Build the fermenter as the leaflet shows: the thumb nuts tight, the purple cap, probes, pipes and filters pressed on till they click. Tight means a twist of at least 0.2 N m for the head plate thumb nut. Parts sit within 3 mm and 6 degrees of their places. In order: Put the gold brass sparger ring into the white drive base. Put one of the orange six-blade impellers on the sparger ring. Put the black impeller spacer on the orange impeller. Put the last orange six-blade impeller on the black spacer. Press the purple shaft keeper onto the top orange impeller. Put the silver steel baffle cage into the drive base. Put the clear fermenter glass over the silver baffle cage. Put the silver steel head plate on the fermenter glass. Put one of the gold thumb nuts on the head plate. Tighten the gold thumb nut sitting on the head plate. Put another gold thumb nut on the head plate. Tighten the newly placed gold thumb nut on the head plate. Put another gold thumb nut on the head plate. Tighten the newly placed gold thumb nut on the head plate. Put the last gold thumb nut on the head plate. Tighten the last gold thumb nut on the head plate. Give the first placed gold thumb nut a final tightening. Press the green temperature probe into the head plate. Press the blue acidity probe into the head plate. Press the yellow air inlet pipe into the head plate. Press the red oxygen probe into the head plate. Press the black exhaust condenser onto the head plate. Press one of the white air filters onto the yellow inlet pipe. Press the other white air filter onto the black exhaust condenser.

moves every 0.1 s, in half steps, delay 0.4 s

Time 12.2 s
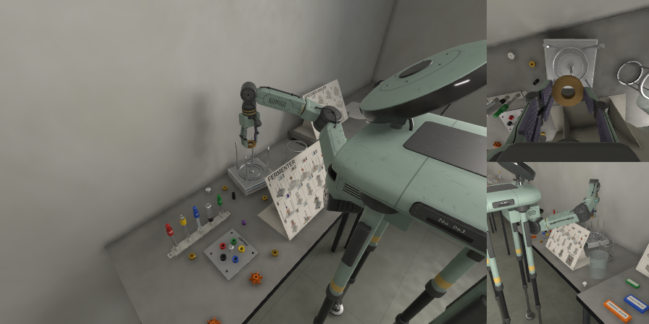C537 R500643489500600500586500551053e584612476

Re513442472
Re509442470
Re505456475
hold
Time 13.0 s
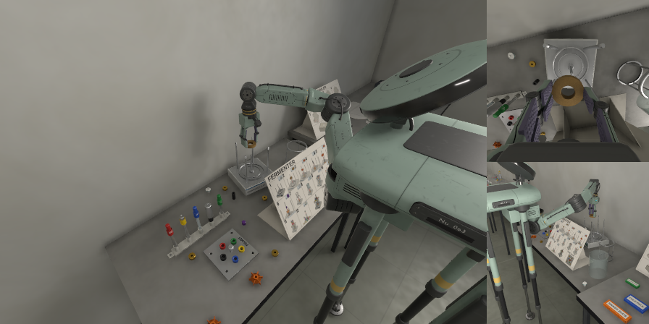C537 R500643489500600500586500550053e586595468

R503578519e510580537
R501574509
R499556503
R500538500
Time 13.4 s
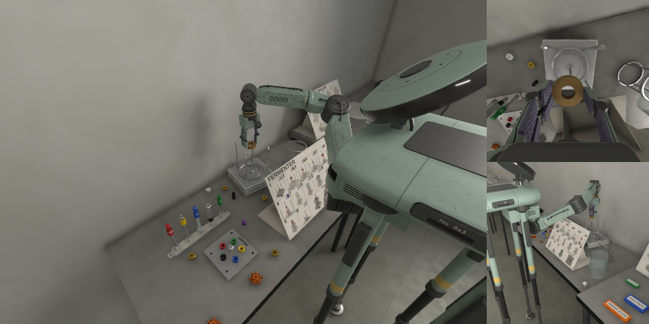C537 R500647490500600500586500550053e587597469

R500518500501500502500
hold
hold
hold
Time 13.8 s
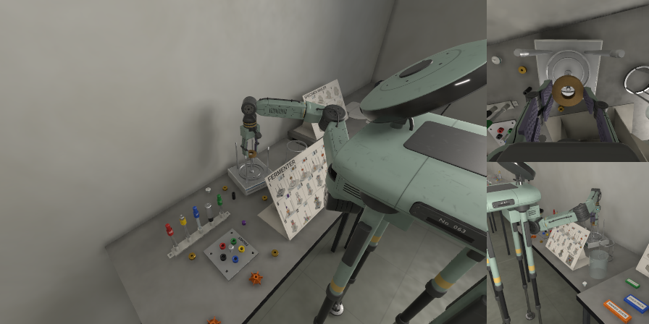C537 R500661492500600500586500551053e588610475

R500532500
R500566500e503528508
R500594500e507540510
R500596500e505544511
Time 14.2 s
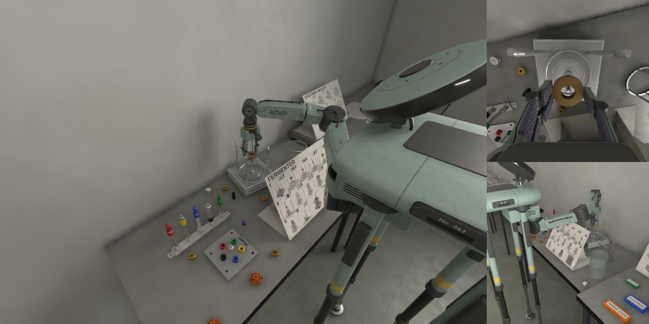C537 R500663492500600500586500551053e589612475

R500580500e501538509
R499560498e497528507
R499530498
R499510498
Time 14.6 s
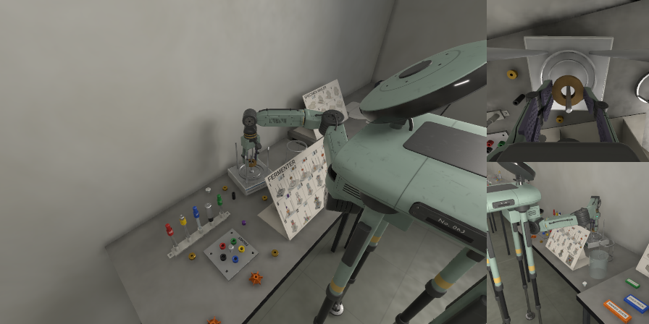C537 R500678492500600500586500551053e589617477

hold
hold
hold
hold
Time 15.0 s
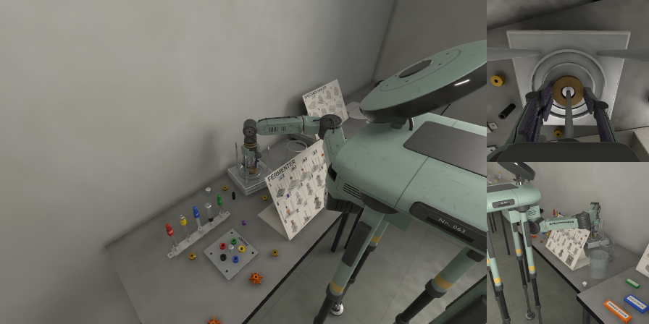C537 R500689492500600500586500550053e589623478

R499498498500500500513
hold
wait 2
R501500502
hold
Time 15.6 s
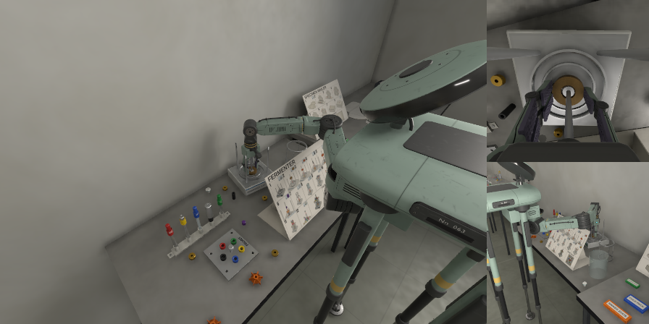C537 R500689492500600500586500550056e590623478

R500496500
R500486500
R500460500500500500496
R497426499e497464492
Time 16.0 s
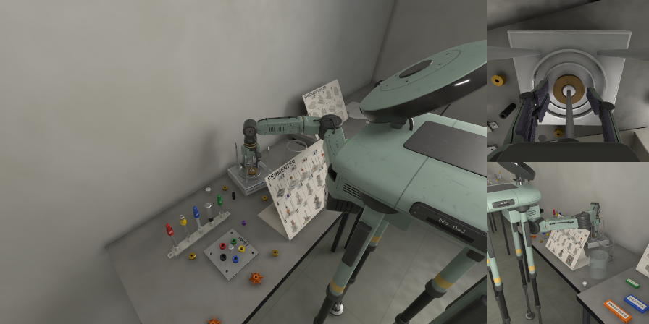C537 R500689492500600500586500551066e589623478

R497402499e492450488
R496390498e487448487
R495392496e486448485
R493392493e485448484
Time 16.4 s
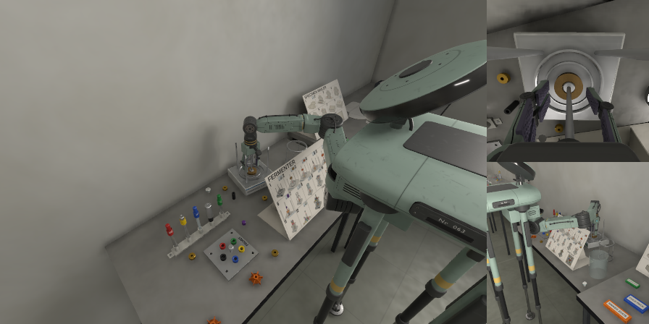C537 R500683492500600500586500550062e590622478

R494398476e485452484
R491412449e488454482
R489434424
R488456405
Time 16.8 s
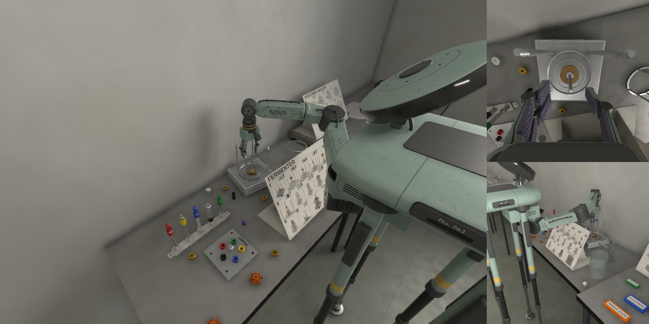C537 R499660492499600500586500550062e588611475

R489478395499498498500e487500502
R491496391e483510506
R491508394e484500501
R491516391498498501500e480496499
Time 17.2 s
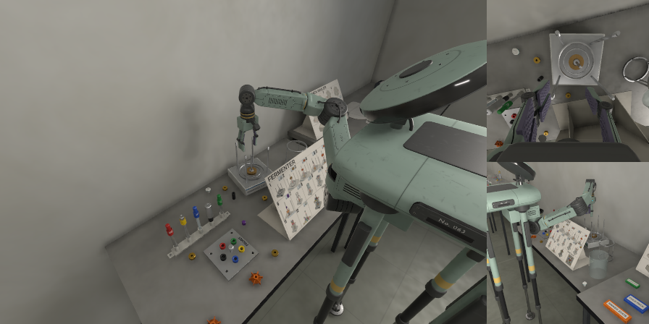C537 R497642479499600501586500551062e585601471

R492520388e466516510
R491524391e459518510
R492528393
R494528392497498499500e449508502
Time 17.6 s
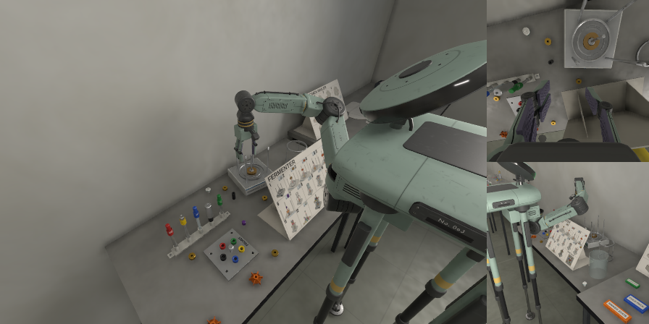C537 R495642456500600501586500551062e582600471

R497528392e438518504
R497530397498498501500e435514499
R501532395500496500500e422524498
R503532391e418518491
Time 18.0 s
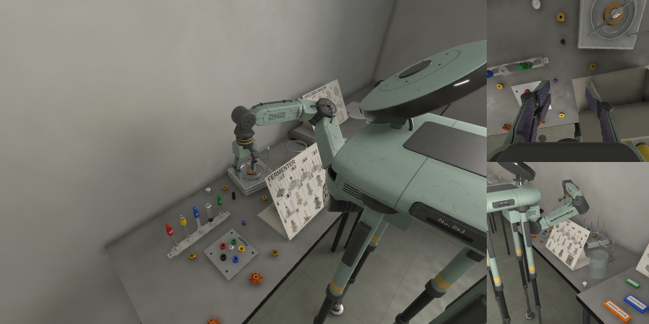C537 R494647433500600501585500552062e575601472

R502532394497496499500e423504481
R505534394e410516475
R506534396498496501500e409516471
R508536395498496501500e402522463
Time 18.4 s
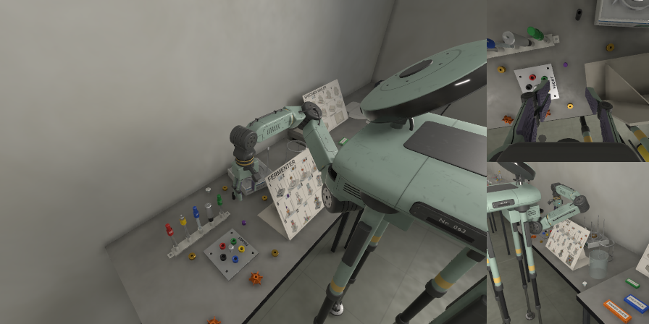C537 R493653410500600501584500554062e560604471

R509536396498496501500e402524456
R511538395497496499500e406514444
R512538397499496498500
R513538396500494500500e413510428
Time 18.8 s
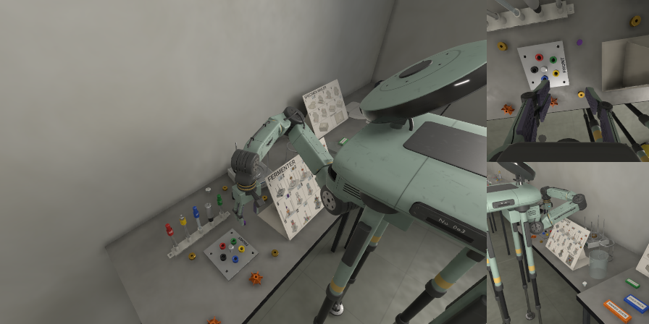C537 R494660387500600501583500556062e541607466

R512534409498494501500e420530432
R511528429e440526444
R507518455498498501500
R503508479
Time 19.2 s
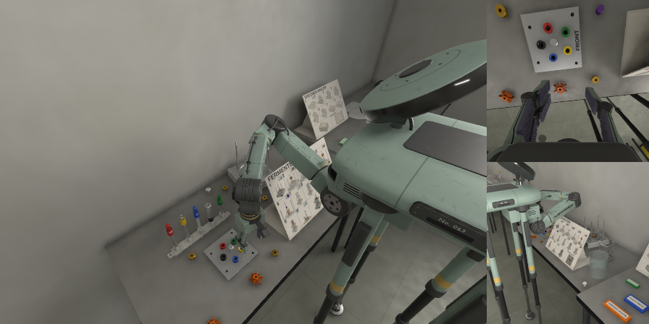C537 R497669365500600501581499559062e521609454

hold
hold
hold
Re507486500
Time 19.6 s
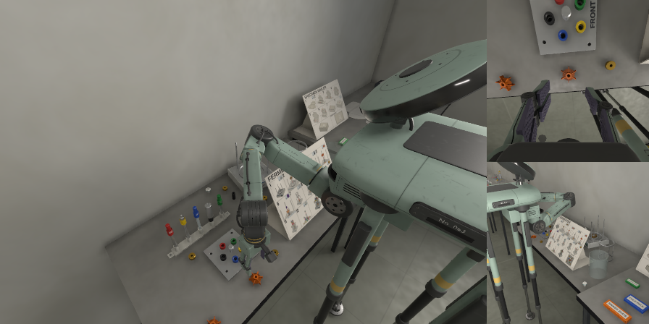C537 R499674351500600501579500561062e508613441

Re518458498
Re526440495
R500498500e528434491
Re528438489
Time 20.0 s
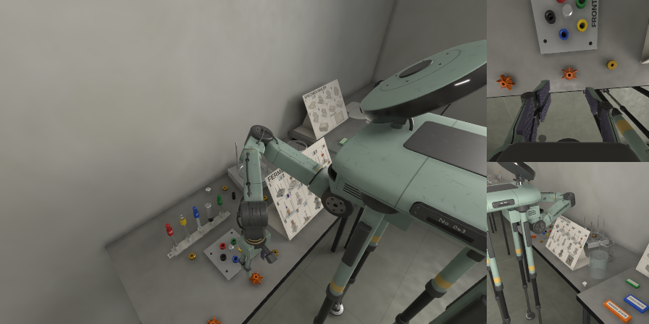C537 R499674351500600500579500561062e507613441

Re526448488
hold
hold
hold
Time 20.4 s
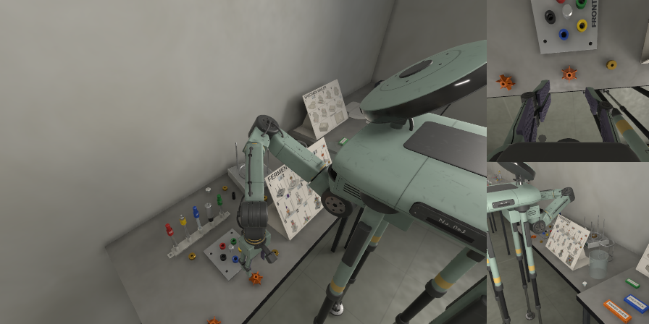C537 R499674351500600500579500561062e512602440

R499532503e480536506
R499568503e460578512
R498592501e455592508
R500594500
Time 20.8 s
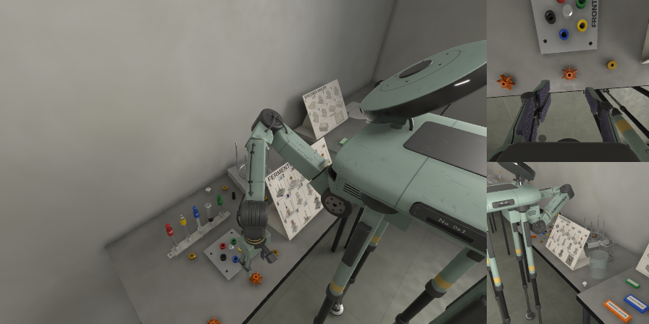C537 R499674351500600500579500561062e515595438

R500584500
R500568500
R500540500
R501514502
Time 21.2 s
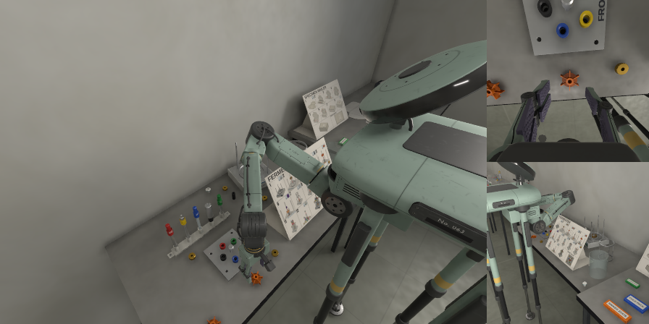C537 R499689351500600500579500561062e508608440

hold
R500498500500500500464
hold
hold
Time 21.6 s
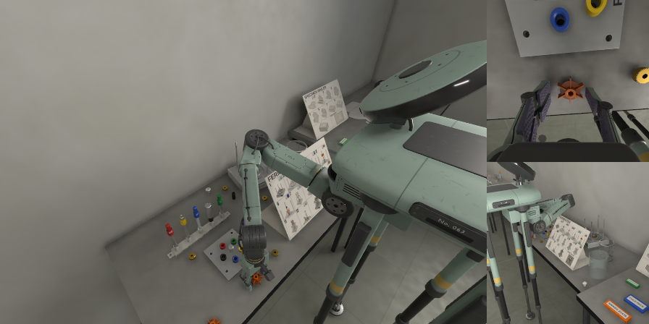C537 R499701351500600500579500561062e504616438

hold
hold
hold
hold
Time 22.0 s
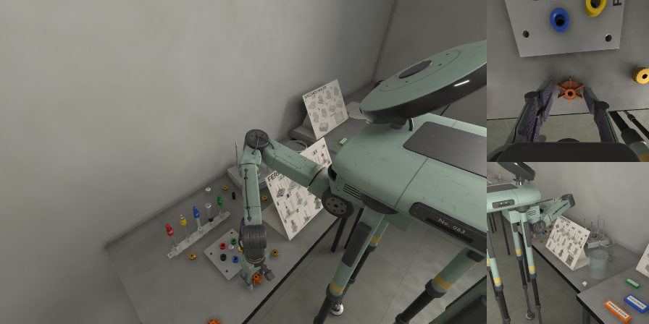C537 R499701352500600500579500561051e505616439

hold
hold
hold
hold
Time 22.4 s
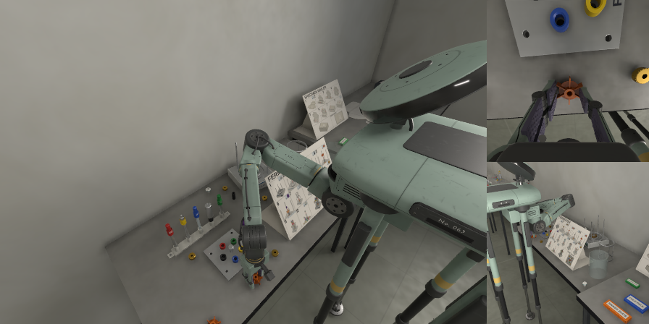C537 R499701352500600500579500561040e505616439

hold
R500490500
R499474503
R500450522500492500500
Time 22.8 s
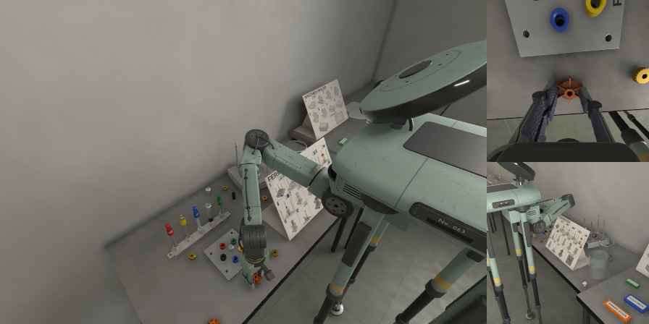C537 R499701352500600500579500561039e505616439

R501432545500484500500e549468549
R499430568500478500500
R500436584502474499500
R499442591502470499500
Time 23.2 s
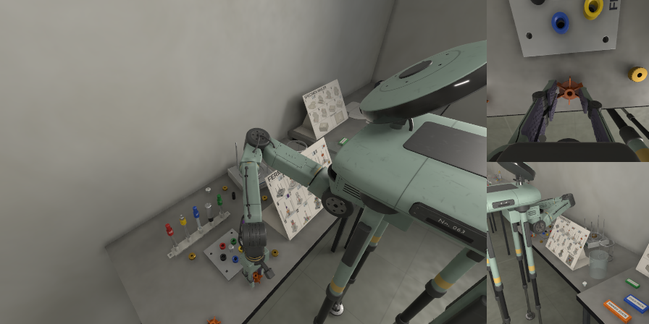C537 R499697352500600500579500562039e505615439

R500444595502468499500
R498448597502468499500
R499450598502468499500
R499450598502468499500
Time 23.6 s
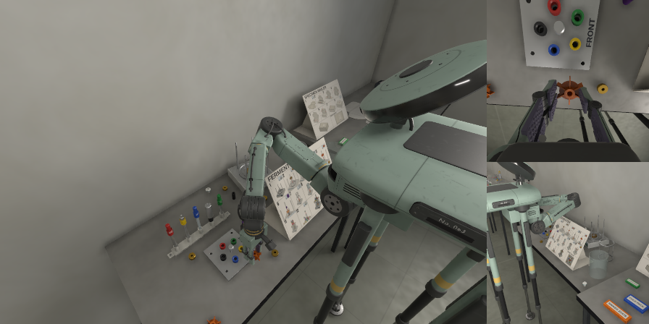C537 R499682367499600500567501574039e518610452

R498450597502470499500e582518542
R498450597502470499500e577518534
R499452591502472499500e567516526
R501464571502478499500e558496515
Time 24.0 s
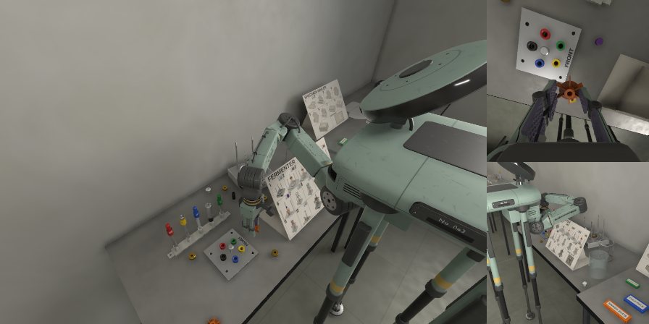C537 R499671387499600499548501588039e537614467

R500474552502484499500e548476504
R501486528e529478500
Re512490500
hold
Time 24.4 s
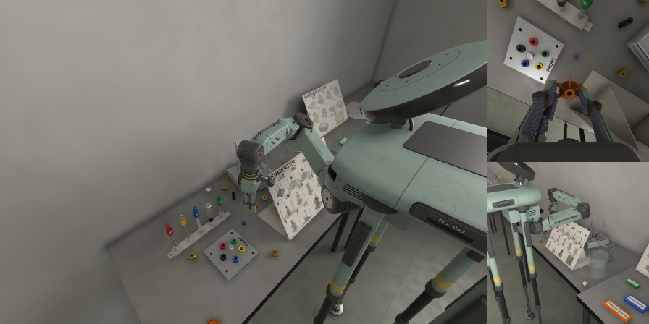C537 R499661407499600499529501596039e554618475

hold
hold
Re515470493
Re528442484
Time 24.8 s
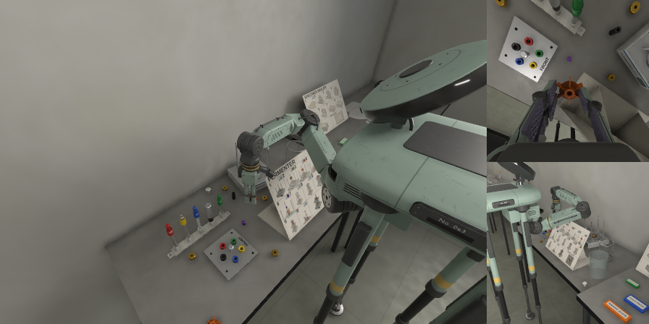C537 R499658412500600500524500597039e561615475

Re534430478
Re533432474
R498500501e533430469
Re530434466
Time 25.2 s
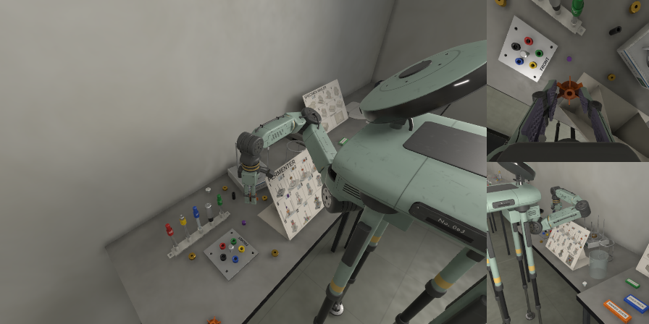C537 R499658412500600500524500597039e562612475

Re526440466
hold
hold
Re503496498
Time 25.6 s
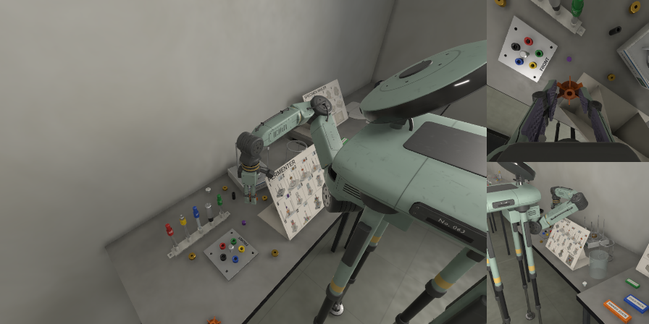C537 R499658412500600500524500597039e568597469

hold
hold
R500488522500492500500e504536524
R500476548500486500500e505572544
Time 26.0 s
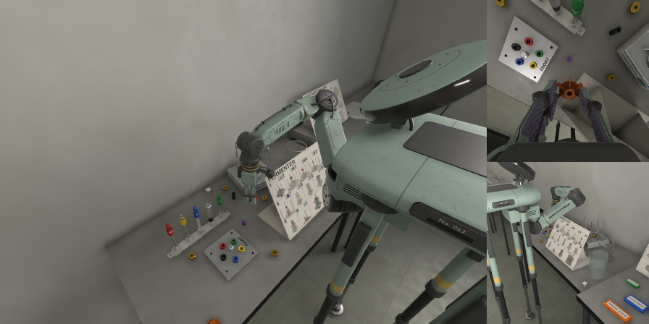C537 R499658412500600500524500597039e571590465

R502464573500480500500e509592551
R500456588500474500500e518570536
R501452597502472499500
R502450606502470499500
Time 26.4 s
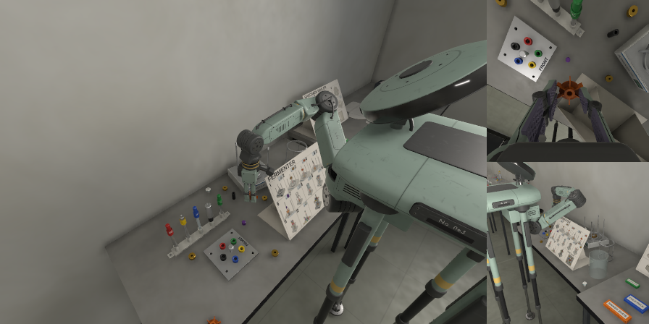C537 R499656415500600500520500598039e572591466

R503456608502470499500
R503464610502470499500e531502499
R503474610503470501500e532488494
R505478614503468501500e526494495
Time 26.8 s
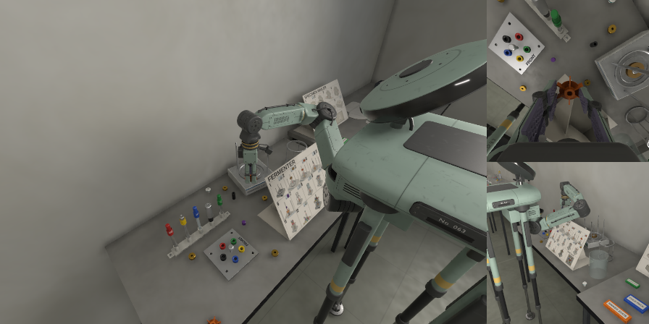C537 R499647433500600499502501600039e576607474

R503488615503468501500e520490494
R502496613503470501500e512494497
R504502612503470501500e502508503
R504510605502472499500e499508503
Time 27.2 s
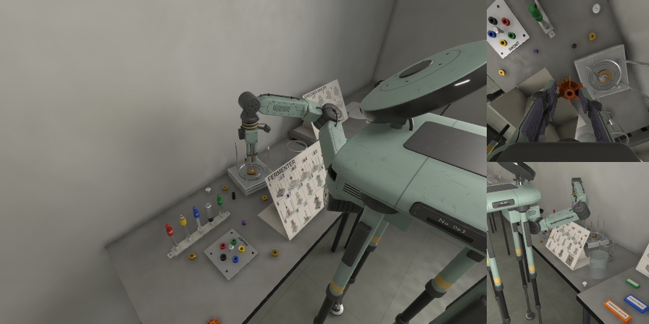C537 R499640457500600499479501598039e583609475

R503512586502478499500e498504501
R501510561503484501500e497504502
R500506533
hold
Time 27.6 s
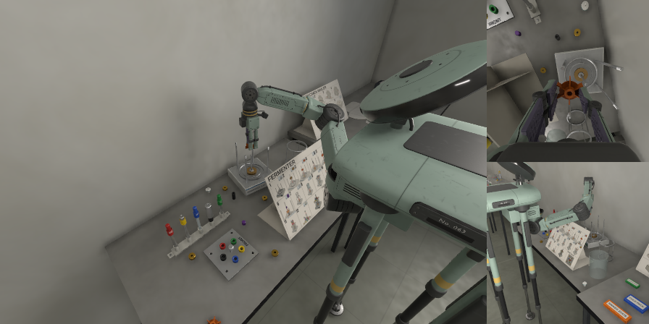C537 R500639480500600499458501591039e585609475

hold
hold
hold
R500500500500498500500e505476490
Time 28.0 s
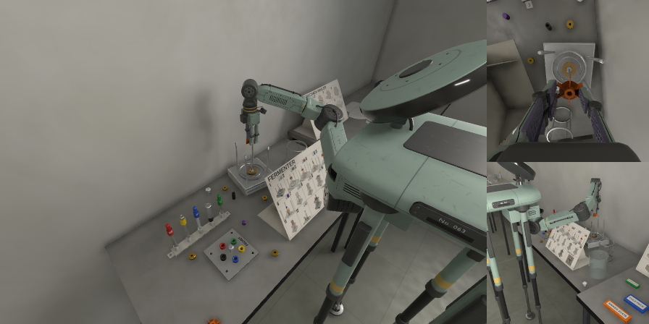C537 R501641492500600500450500586039e584610475

Re510452479
Re511442474
Re510442472
Re505444471
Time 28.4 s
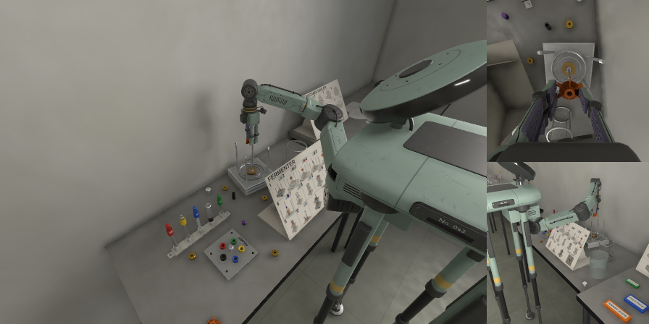C537 R501641491500600500450500586039e584610475

Re503456475
hold
hold
hold
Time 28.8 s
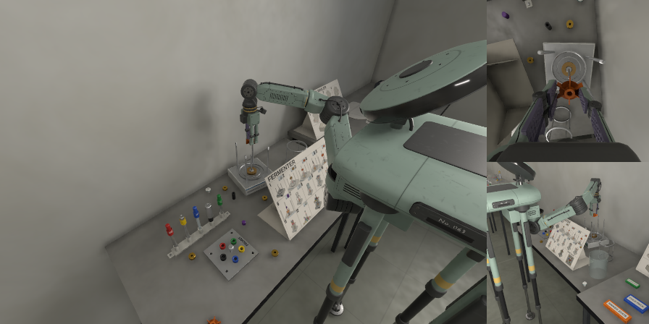C537 R501641491500600500449500586039e586599470

R500532500e505534518
R500564500e510568537
R501580502e510576537
R500574500500498500500
